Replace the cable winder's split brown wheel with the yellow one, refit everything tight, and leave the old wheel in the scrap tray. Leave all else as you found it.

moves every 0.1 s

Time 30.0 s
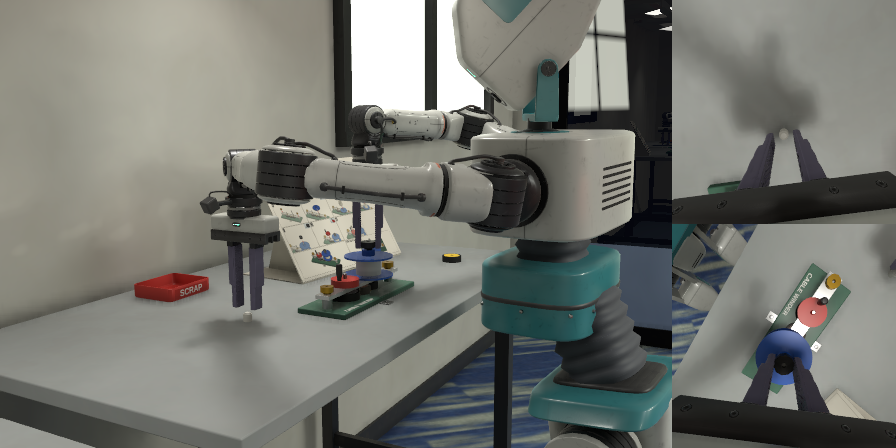C509 R516577635500600500400500500030e578517676 L456596589500600500414500552032e481527518

R499500500500448500500
R499500500500448500500
R499500500500448500500
R499500500500448500500e499503500
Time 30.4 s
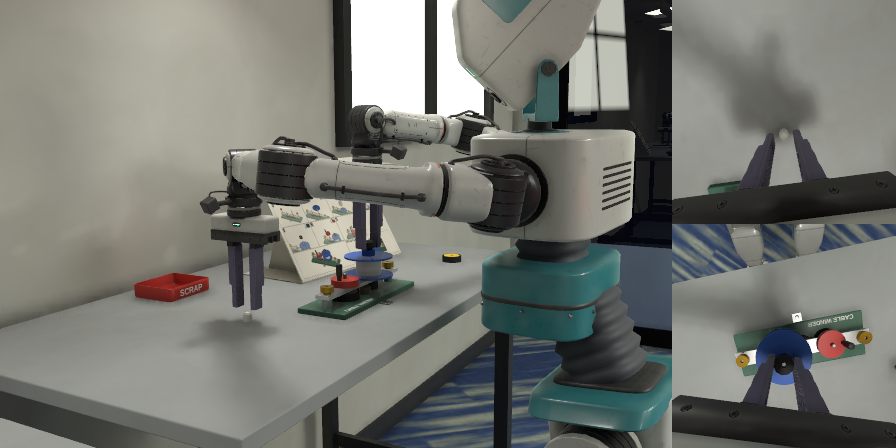C509 R516577635500600500429500429030e577520677 L456596589500600500414500552032e481527518

R499500500500448500500
R499500500500448500500
R499500500500449500500
R499500500500452500500
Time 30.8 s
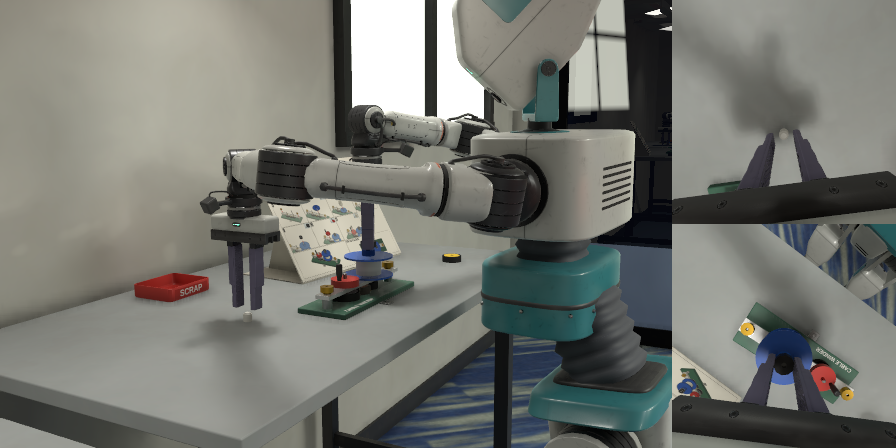C509 R516577635500600500500500400030e577522677 L456596589500600500414500552032e481527518

R499500500500470500500
hold
hold
R499500500500500500500
hold
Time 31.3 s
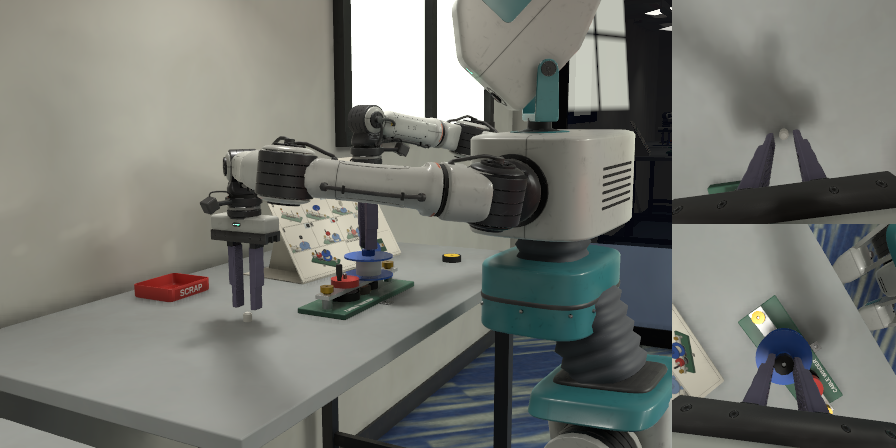C509 R516577635500600500527500404030e577523677 L456596589500600500414500552032e481527518

R499500500500500500513
hold
hold
hold
R500500500500504500500
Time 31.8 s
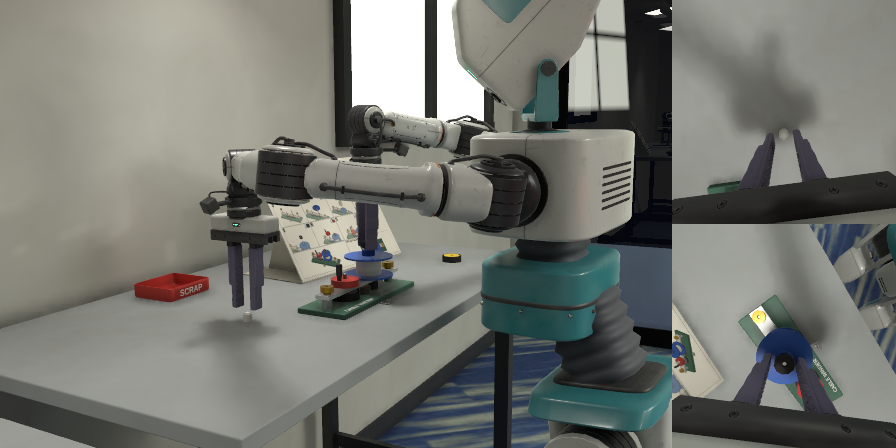C509 R516577635500600500527500404043e576523677 L456596589500600500414500552032e481527518

R500500500500522500500
R500500500500541500500
R500500500500550500500e503491500
R501500500500551500500
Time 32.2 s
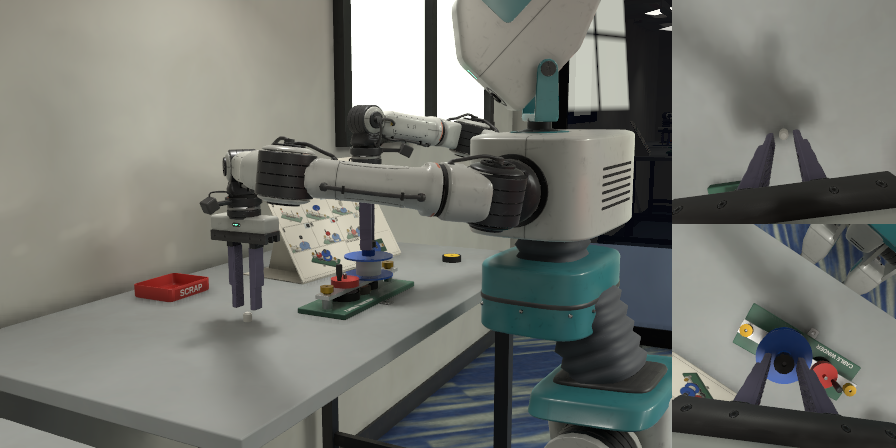C509 R516577635500600500485500401043e577521677 L456596589500600500414500552032e481527518

R501500500500551500500
R500500500500552500500
R500500500500552500500
R500500499500551500500
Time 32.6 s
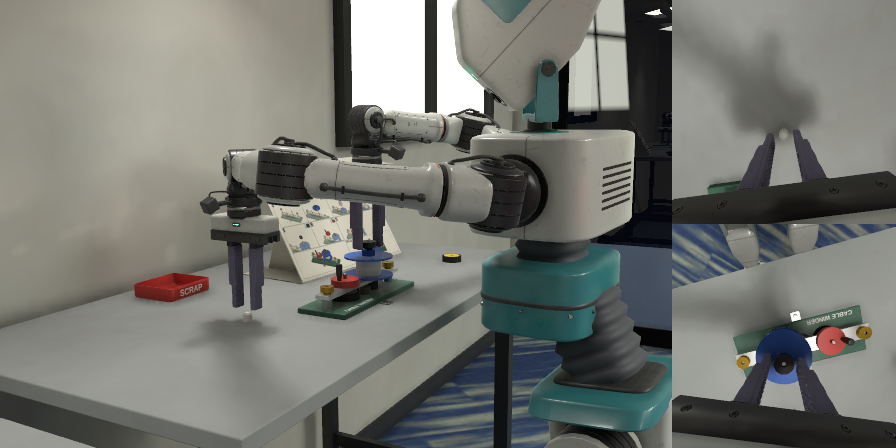C509 R516577635500600500419500441043e578518676 L456596589500600500414500552032e481527518

R500500500500551500500
R500500500500551500500
R500500500500551500500
R500500500500552500500e503491499
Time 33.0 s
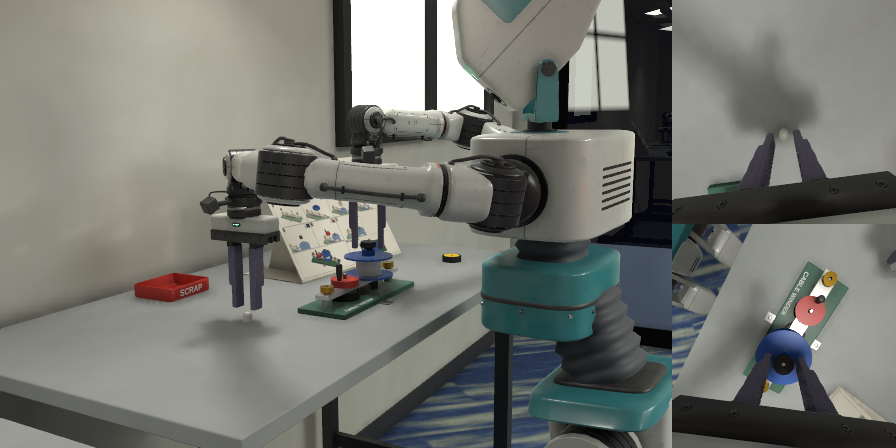C509 R516577635500600500401500515043e578516676 L456596589500600500414500552032e481527518

R500500500500552501500
R500500500500551501500
R500500500500551500500
R500500500499551500500
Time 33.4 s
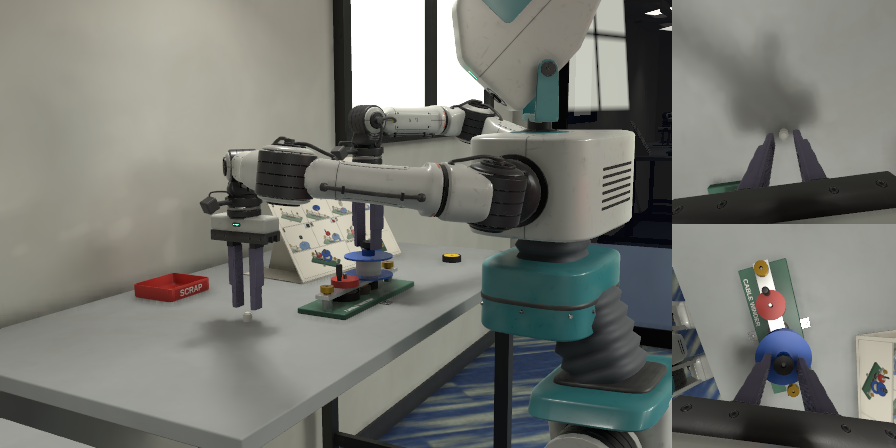C509 R516577635500600500449500586043e579513675 L456596589500600500414500552032e481527518

R500500500500551500500
R500500500500551500500e502488496
R500500500500551500500
R500499500500552500500
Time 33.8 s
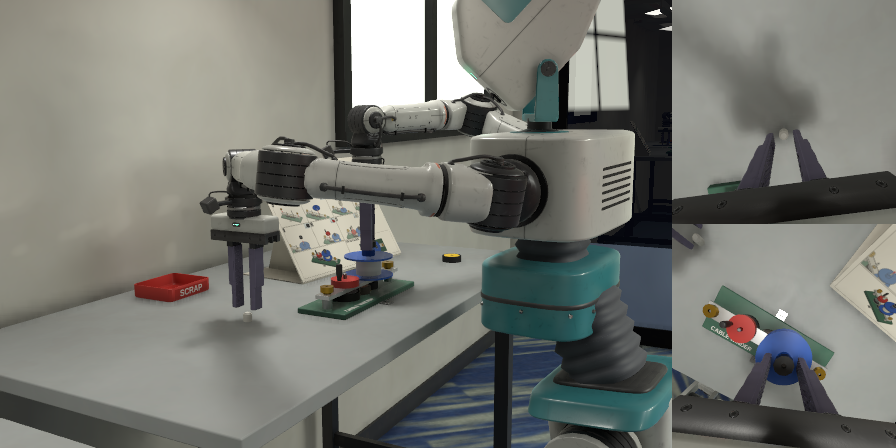C509 R516577635500600500524500597043e580508674 L456596589500600500414500552032e481527518

R500500500500552500500
R500500500500551500500
R500500500500551500500
R500500500500548500500
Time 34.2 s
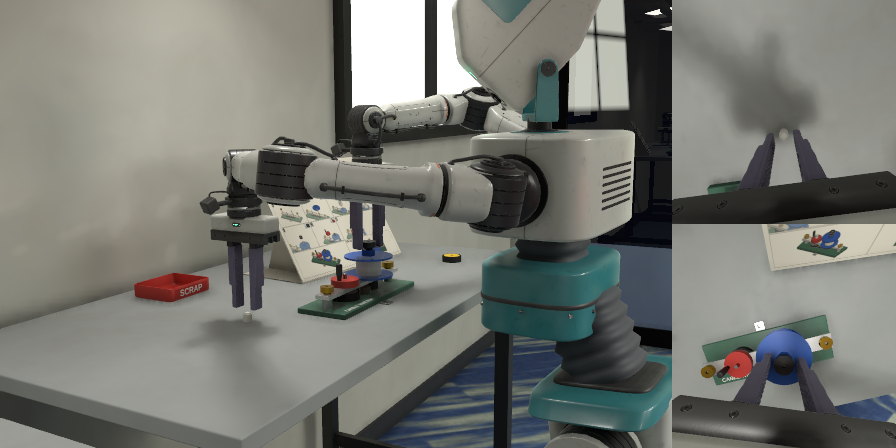C509 R516577635500600500586500551043e581505672 L456596589500600500414500552032e481527518

R500500500500529500500
R500500500500510500500
hold
R500500500500500500460
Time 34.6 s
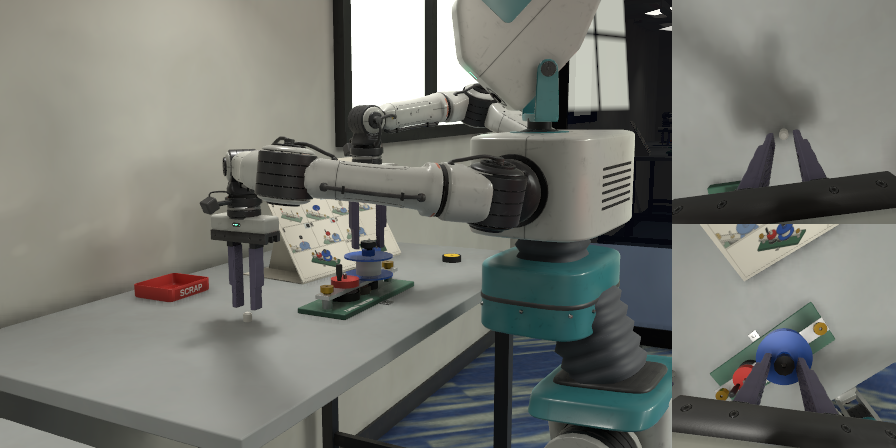C509 R516577635500600500596500526043e581503672 L456596589500600500414500552032e481527518

R500500500500499500460
R500500500500499500460
hold
hold
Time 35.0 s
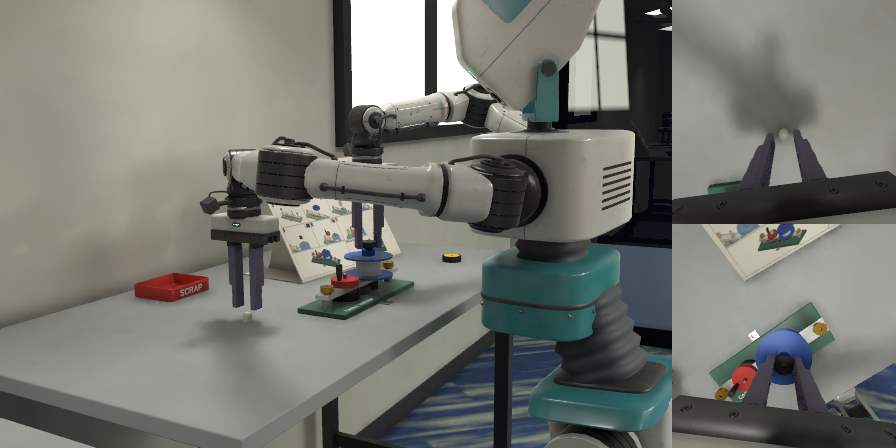C509 R516577635500600500596500527031e581503672 L456596589500600500414500552032e481527518

R499500500500500500469
R499500500500497500500
R499500500500478500500
R499500500500458500500
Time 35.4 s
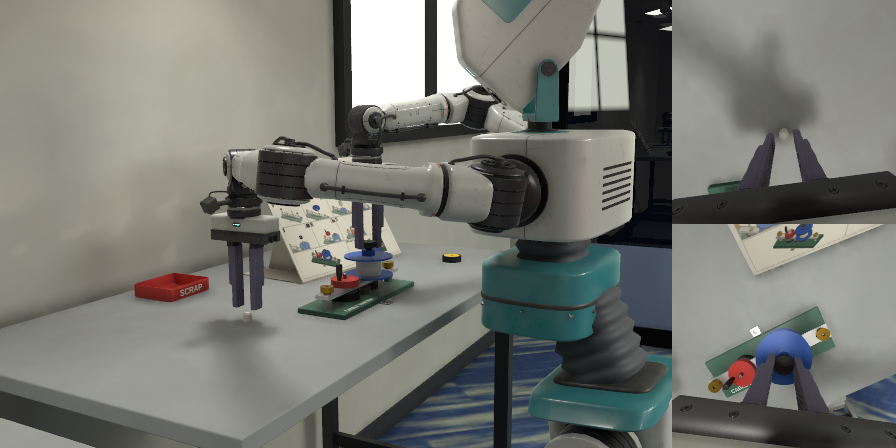C509 R516577635500600500587500548030e581504672 L456596589500600500414500552032e481527518

R499500500500449500500
R499500500500447500500e499507503
R499500500500447500500
R500500500500447500500
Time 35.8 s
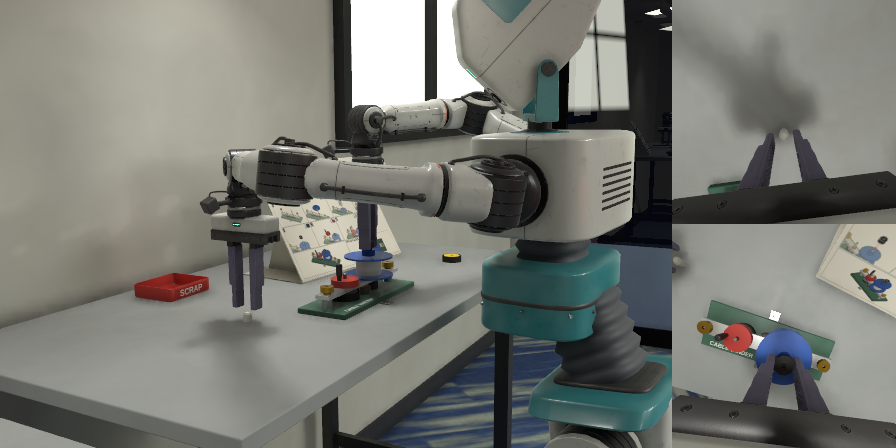C509 R516577635500600500535500593030e580508674 L456596589500600500414500552032e481527518

R500500500500447500500
R500500500500448500500
R499500500500448500500
R499500500500447500500
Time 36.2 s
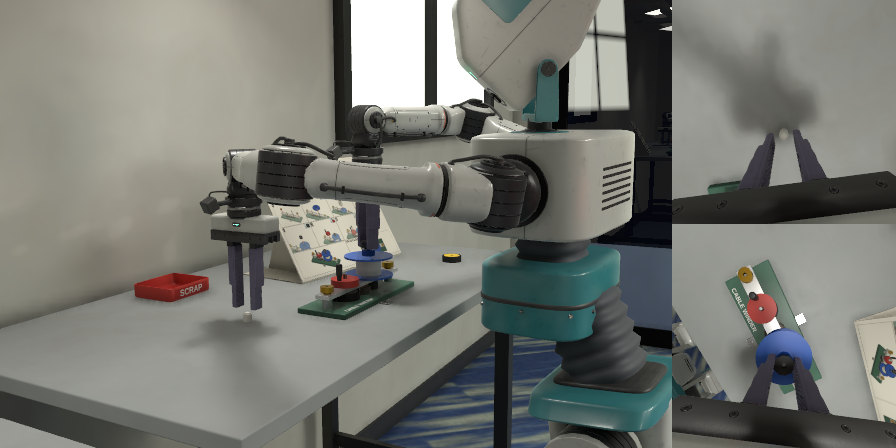C509 R516577635500600500458500591030e579512675 L456596589500600500414500552032e481527518

R499500500500447500500
R500500500500447500500e500505502
R499500500500447500500
R499500500500448500500
